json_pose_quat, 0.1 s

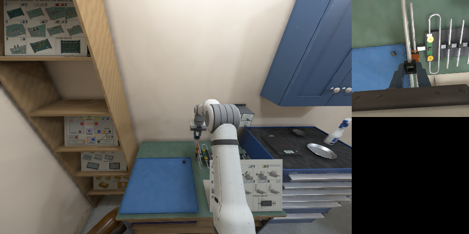R 692 -22 1045, 0 1 -100, -1 -100 -1, 23. Base. Camera 14 148 1619, 86 -2 -51, -2 -100 0
{"arm": {"position": [0.692, -0.022, 1.045], "rotation": [0.004, -1.000, 0.007, 0.000], "gripper": 0.023}, "base": [0.000, 0.000, 0.000]}

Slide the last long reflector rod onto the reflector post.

{"arm": {"position": [0.689, -0.024, 1.044], "rotation": [0.004, -1.000, 0.006, 0.000], "gripper": 0.000}}
